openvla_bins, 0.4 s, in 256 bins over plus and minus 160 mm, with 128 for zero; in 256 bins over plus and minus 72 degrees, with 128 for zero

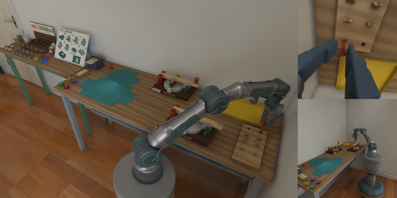R 667 136 1217, 3 78 62, -79 -37 49, 23. Base. Camera 987, -2 -78 -62

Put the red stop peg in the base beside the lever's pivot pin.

130 132 130 128 128 128 65 128 128 128
